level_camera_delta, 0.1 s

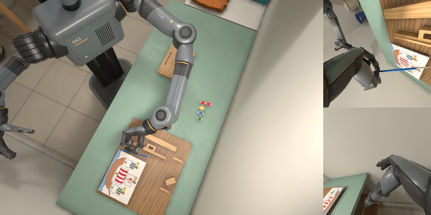R -574 743 43, 74 49 -46, -53 0 -85, 96, tips 17 -13 122, 29 106 124, 6 107 125, -18 107 121. L -128 744 5, -33 22 -92, 85 -35 -39, 0, tips 17 -38 107, 24 -50 109, 6 -44 69, -13 -41 61. Camera 1654, 1 97 26, 100 -1 0

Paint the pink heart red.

R499501500500500500500 L460502469491501497501t501497499i500504497m500500500r500500500
